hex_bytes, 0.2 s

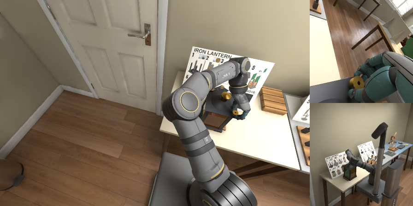R 362 551 316, 1 100 -1, 34 -1 -94, 21, tips 11 20 105, 20 54 105, 5 54 105. Base. Head 16 56. Camera 747, 0 83 56, 100 0 0

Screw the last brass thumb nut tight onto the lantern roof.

8087F87F881A7F2829B257FC7E880080181C80180081D802800800800800800
